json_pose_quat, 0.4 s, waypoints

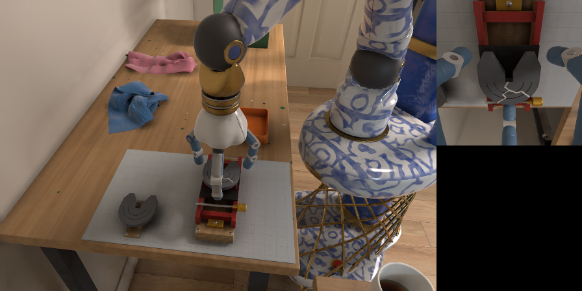R 498 49 75, -1 -1 -100, -41 91 0, 91, tips 0 -54 147, 47 27 147, -46 27 147. Base. Camera 703 414 504, -36 -66 -66, -88 48 0
{"arm": {"position": [0.498, 0.049, 0.075], "rotation": [0.006, 0.208, -0.978, 0.003], "gripper": 0.091, "thumb": [0.000, -0.054, 0.147], "index": [0.047, 0.027, 0.147], "middle": [-0.046, 0.027, 0.147]}, "base": [0.000, 0.000, 0.000]}

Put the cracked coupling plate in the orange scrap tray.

{"arm": {"position": [0.498, 0.049, 0.076], "rotation": [0.005, 0.207, -0.978, 0.003], "gripper": 0.082, "thumb": [0.000, -0.049, 0.147], "index": [0.043, 0.025, 0.147], "middle": [-0.042, 0.025, 0.147]}}
